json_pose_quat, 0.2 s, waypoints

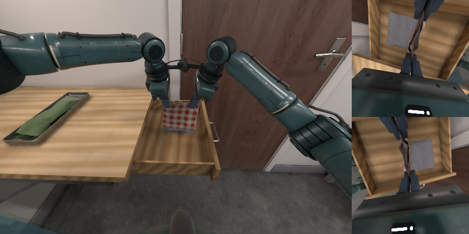R 552 -43 902, 22 28 -93, 97 1 23, 4. L 553 54 901, 23 -14 -96, -97 0 -23, 4. Base. Head 2 38. Camera 116 3 1180, 79 3 -61, 4 -100 0
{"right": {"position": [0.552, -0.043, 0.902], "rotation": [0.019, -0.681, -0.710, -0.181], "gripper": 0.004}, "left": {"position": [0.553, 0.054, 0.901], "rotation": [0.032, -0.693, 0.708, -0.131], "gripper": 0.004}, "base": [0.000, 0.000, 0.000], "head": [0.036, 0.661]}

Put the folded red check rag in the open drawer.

{"right": {"position": [0.551, -0.043, 0.882], "rotation": [0.024, -0.683, -0.709, -0.176]}, "left": {"position": [0.551, 0.053, 0.882], "rotation": [0.030, -0.694, 0.708, -0.125]}, "head": [0.037, 0.662]}
